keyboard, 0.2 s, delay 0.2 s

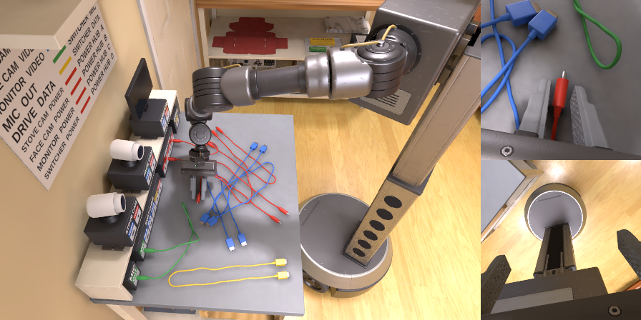R 343 412 1037, 0 100 0, 60 0 80, 110. L -153 908 581, -6 76 -65, -100 0 9, 22. Base. Camera 924, -1 78 63, 100 1 0

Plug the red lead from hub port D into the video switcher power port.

L> x22
